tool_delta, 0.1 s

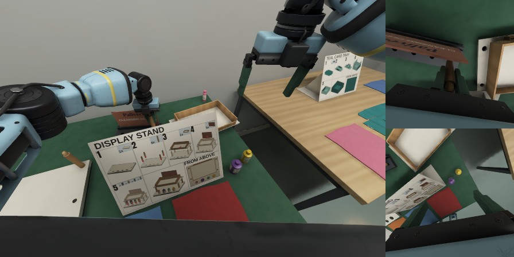R 185 180 294, 0 100 0, 100 0 -2, 110. L -212 463 478, 0 100 0, 100 0 9, 21. Base. Camera 1374, 0 74 67, 100 0 0

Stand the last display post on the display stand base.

R500500500 L500500486500500500479 B500500500
